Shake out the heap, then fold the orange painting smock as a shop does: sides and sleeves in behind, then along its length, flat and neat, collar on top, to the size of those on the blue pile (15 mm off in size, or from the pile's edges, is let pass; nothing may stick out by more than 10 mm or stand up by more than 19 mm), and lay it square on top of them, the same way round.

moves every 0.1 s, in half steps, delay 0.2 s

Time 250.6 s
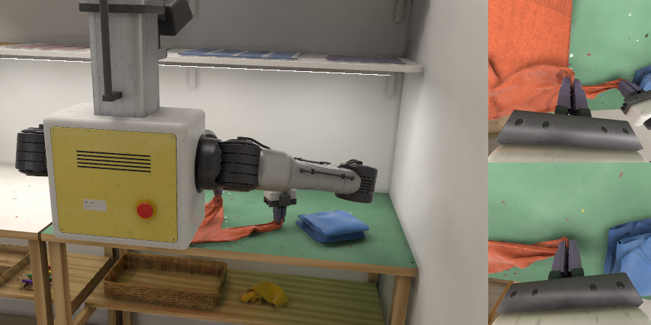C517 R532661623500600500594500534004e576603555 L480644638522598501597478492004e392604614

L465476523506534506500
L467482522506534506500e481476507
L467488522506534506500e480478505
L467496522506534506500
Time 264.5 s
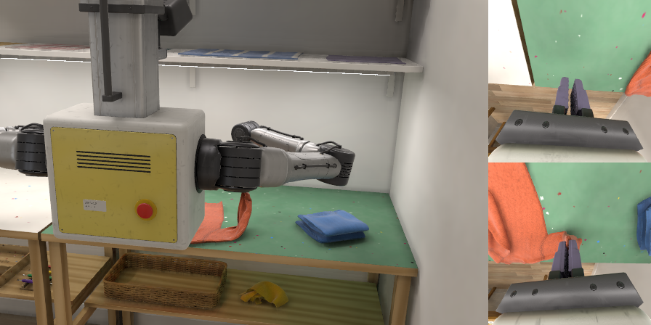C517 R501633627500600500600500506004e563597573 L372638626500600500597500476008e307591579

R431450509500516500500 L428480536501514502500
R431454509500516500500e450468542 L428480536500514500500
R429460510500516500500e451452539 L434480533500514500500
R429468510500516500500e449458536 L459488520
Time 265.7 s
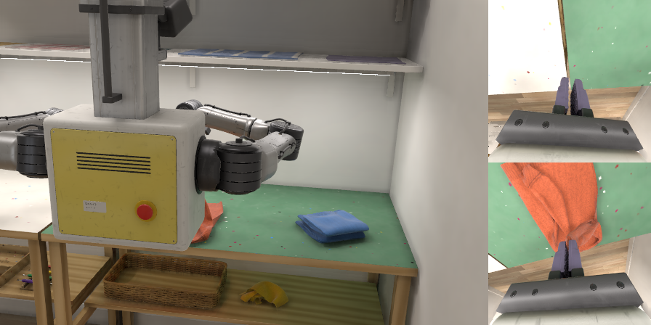C517 R455621631501600500596499471004e530586596 L349631637500600500592500461008e301586571

R429546487500492500500
R430548484500488500500
R430548481500486500500
R434548479501486502500
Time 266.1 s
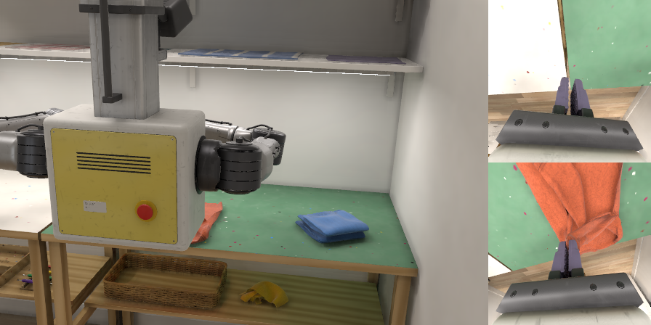C517 R440631628500600500596500471004e518592599 L350631637500600500592500461008e301586571

R435548478501486502500e447520502
R437546477500488500500
R438546475500488500500
R438546472500486500500
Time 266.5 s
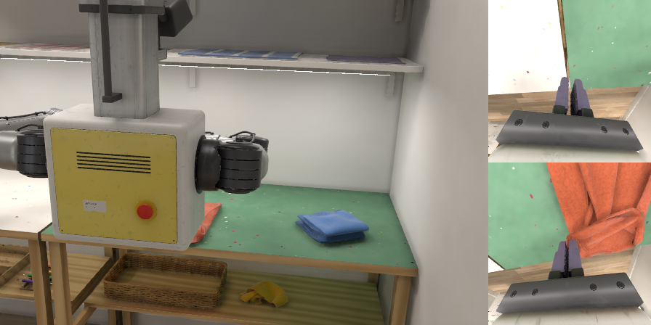C517 R426641624500600500598500481004e506597600 L350631637500600500592500461008e301586571

R439544469501486502500
R443540467501486502500
R450536465500486500500
R471522464500480500500
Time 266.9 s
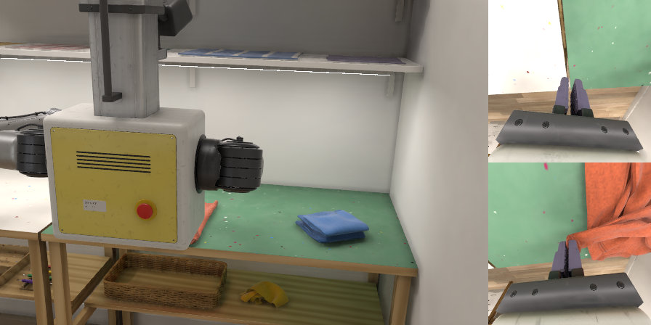C517 R412651617500600500600500491004e491603599 L349631637500600500592500461008e301586571

R493510462500474500500
R509500462500472500500
R513500464500472500500
R513500464498474501500e518494503
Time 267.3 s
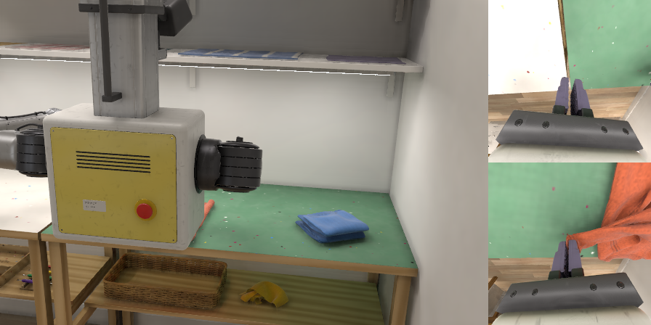C517 R408654610500600500600500506004e489605598 L349631637500600500592500461008e301586571

R513500464497472499500
R514498466499472498500
R517500466500472500500
R520500467500472500500
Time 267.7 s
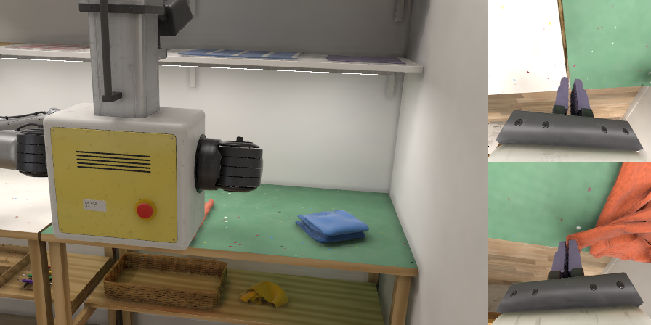C517 R411654601500600500596500528004e493604598 L349631637500600500592500461008e301586571

R521500466500472500500
R522500468500472500500
R524500469500474500500
R515500482499484498500
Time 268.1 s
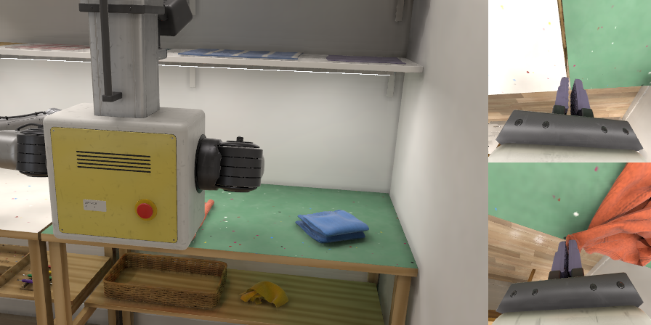C517 R415654595500600500590500545004e496604599 L349631637500600500592500461008e301586571

R506500494
hold
hold
hold
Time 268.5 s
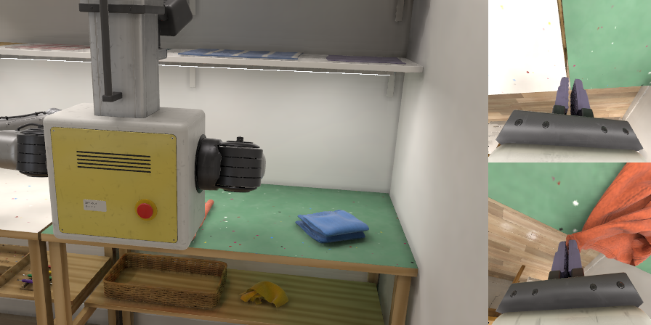C517 R418654592500600500585500553004e499604599 L349631637500600500592500461008e301586571

R487500510500512504500
R473500521501522506500
R467500527501528506500
R471500529501528506500
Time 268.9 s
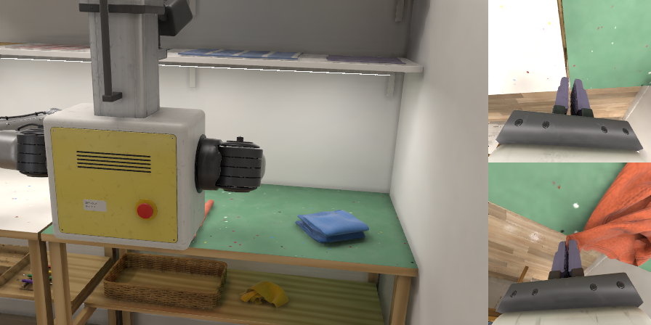C517 R416654593499600500588501548004e499605598 L350631637500600500592500461008e301586571

R475500532501530509500
R479500534501530509500
R481500537500530507500
R480500540501528506500
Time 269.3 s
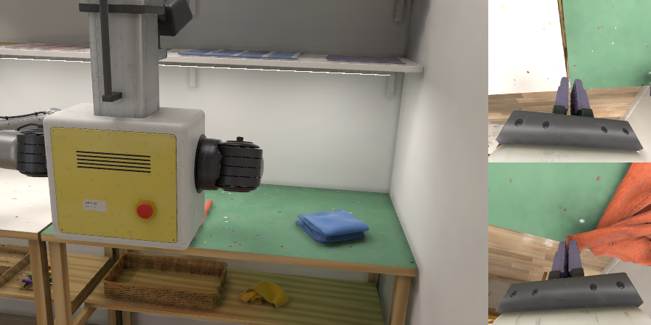C517 R410654600494600501596505528004e495606598 L349631637500600500592500461008e301586571

R481502542500528507500
R485502542500530507500e493500500
R491502543500530507500
R495500543500528507500
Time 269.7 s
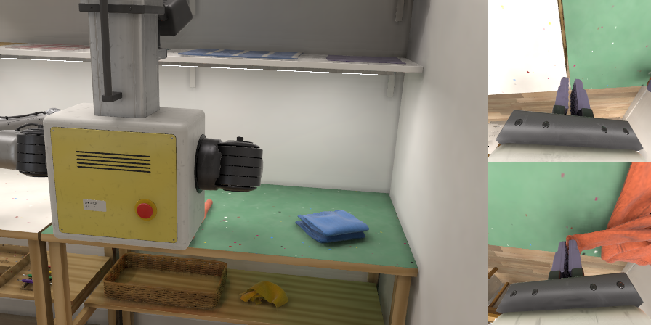C517 R406655608490599503599510508004e492608597 L349631637500600500592500461008e301586571

R498502539498528508500
R501502537498530508500
R502504538498530508500
R503504540498530508500
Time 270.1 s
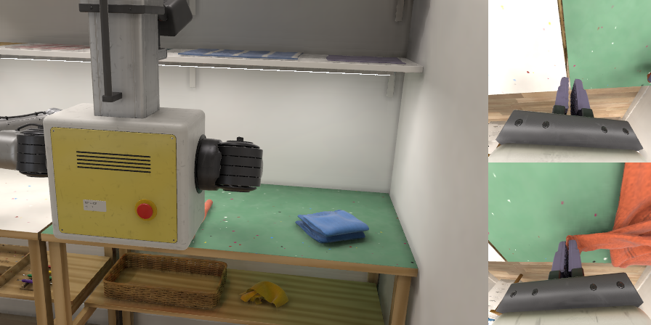C517 R405655618485599505597516484003e492609597 L349631637500600500592500461008e301586571

R502504538498528508500
R502504538498528508500
R504504537496528509500
R504504537496528509500
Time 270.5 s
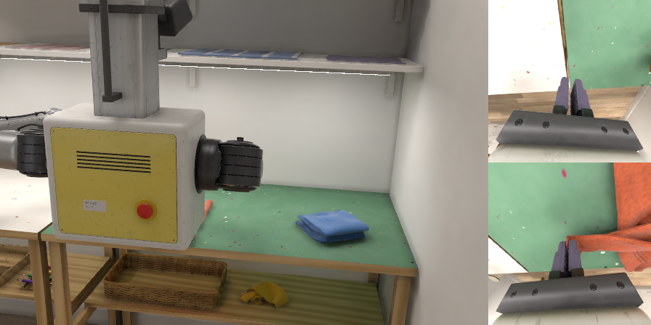C517 R406656625481598506592520466003e492611596 L350631637500600500592500461008e301586571

R502506538495530508500
R502506538495530508500
R502508538496528509500e497502499
R505508539496528509500
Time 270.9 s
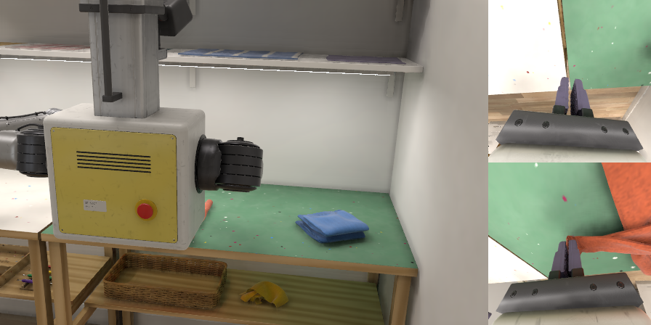C517 R407657634476597507580524445003e492613596 L349631637500600500592500461008e301586571

R505506539494528509500
R503506536494526509500
R502504522497516507500
R500502507
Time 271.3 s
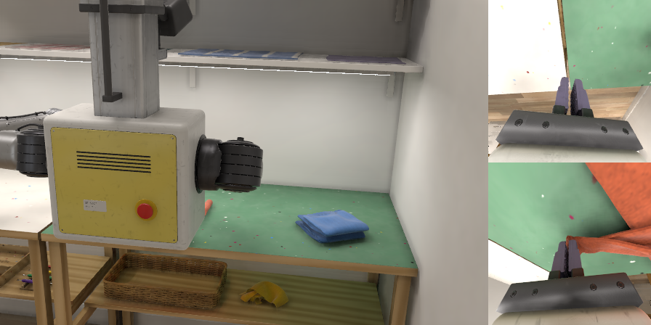C517 R408659642471595509565526429003e490613595 L350631637500600500592500461008e301586571

hold
hold
R500500500500502500500
R500500500
hold
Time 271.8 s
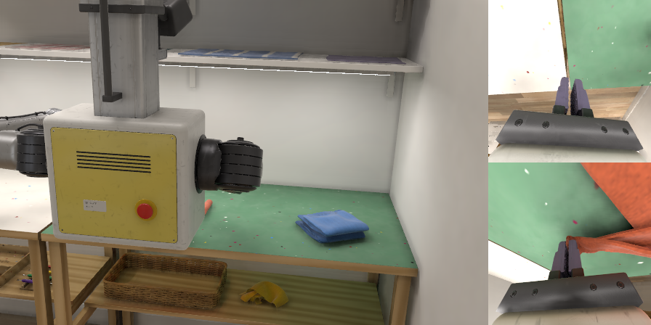C517 R408659643470595509563527427003e491614595 L349631637500600500592500461008e301586571

hold
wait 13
R509478492502490496500 L503502493500498500500
R521458485505480492500 L507504489500494500500
R531450481505474490500 L511506487500494500500
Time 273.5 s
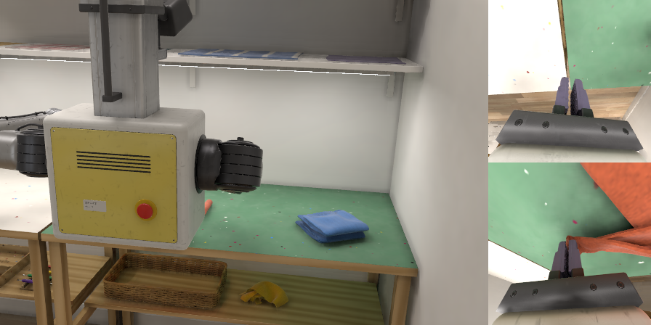C517 R408659643470595509563527427003e491614595 L349631637500600500592500461008e301586571

R537458480504474491500 L512506486500494500500
R540466478504474491500 L515504482500494500500
R545476478504474491500e545478505 L519506481500494500500
R553486475504474491500 L521506480500494500500
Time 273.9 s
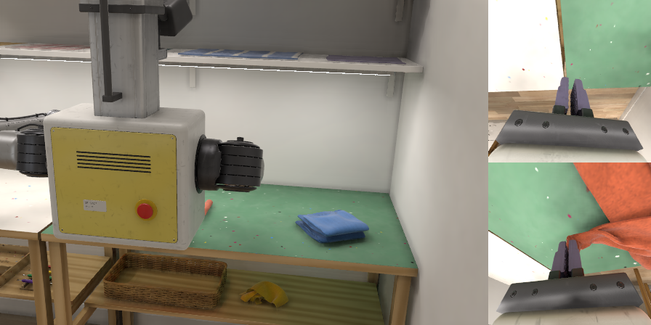C517 R413650639475596508576525440003e497609597 L351632634500600500593500464008e301586570

R562490474502474492500 L522508482500494500500
R570494469501474490500 L524508478500494500500
R576494471501474490500 L526508477499494498500
R578496474502472492500 L530508477499494498500
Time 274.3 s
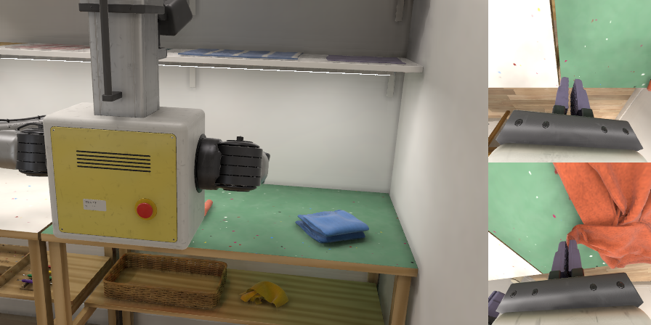C517 R426646633480598507588521458003e512606597 L356634630500600500595500469008e300586570

R576498479502472492500 L535510477500494500500
R575504485502474492500e562488486 L540510473500494500500
R574508490501474490500e559486485 L542510472500494500500
R573512493499474491500e555490483 L546510472500494500500
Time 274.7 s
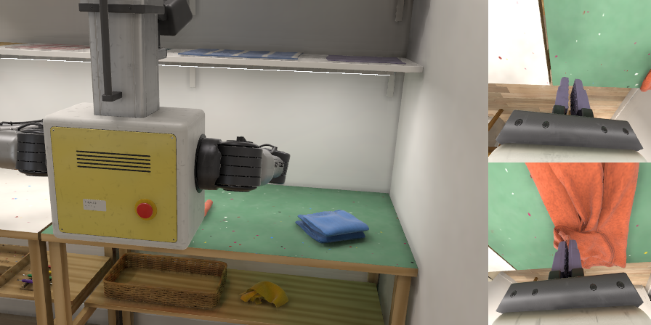C517 R442645628485599505596516477003e526604594 L363636625500600500596500474008e301588571

R569514494499474491500 L551512472500494500500
R561516496500472493500 L556512469498496501500e520506530
R553516498500472493500 L557512467498494501500
R545514505500474493500 L560512468500494500500
